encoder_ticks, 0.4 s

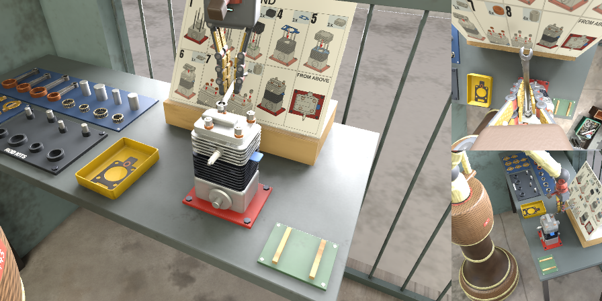R joints -23 30 33 77 2 40 -34, 605 260 223, -1 2 -100, 83 -56 -2, 12. Torso joints 408. Camera 403 -329 542, 24 75 -62, 95 -31 -1
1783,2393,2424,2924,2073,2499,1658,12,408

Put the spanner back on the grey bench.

1793,2398,2422,2918,2055,2497,1757,0,408
